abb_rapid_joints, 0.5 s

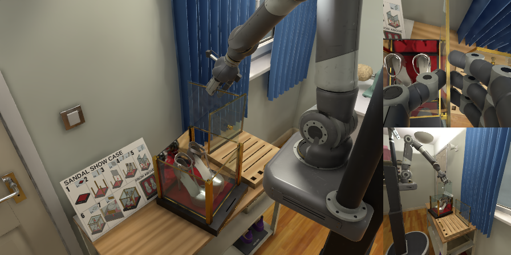R joints 10 4 -9 131 -151 -19 -129, 550 -138 1243, 51 -7 -86, 3 -100 10, 0, tips 0 -12 176, 30 10 178, 0 10 178, -30 10 178. Torso joints 963. Base. Camera -90 733 1814, 54 -61 -57, -77 -64 -4
MoveAbsJ [9.8,3.7,-9.4,131.4,-151.4,-18.6,-128.9], vmax, fine, tool0;
g_MoveTo 0.0;
Set_thumb [0.0,-11.6,175.6];
Set_index [30.3,9.6,178.0];
Set_middle [0.0,10.0,177.7];
Set_ring [-30.3,9.8,178.1];
Set_torso [962.7];
Set_base [0.0,0.0,0.0];

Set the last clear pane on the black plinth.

MoveAbsJ [12.9,5.2,-8.4,131.4,-144.4,-17.6,-138.6], vmax, fine, tool0;
Set_thumb [0.0,8.4,165.5];
Set_index [30.3,-1.6,173.0];
Set_middle [0.0,0.1,173.0];
Set_ring [-30.3,-2.4,172.8];
Set_base [0.1,0.0,0.0];
